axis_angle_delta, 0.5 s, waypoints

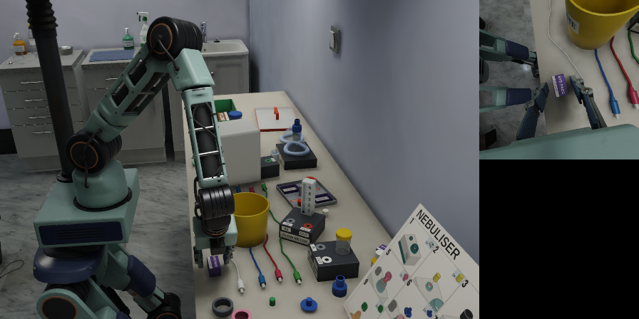R 311 -119 43, -5 47 -88, 99 12 1, 54. Base. Camera 321 -1101 793, 6 90 -43, 100 -8 -2

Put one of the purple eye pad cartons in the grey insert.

rotation: -0.79 0.27 -0.55 0.6; gripper: 2.7
base: 0.0 0.0 0.0
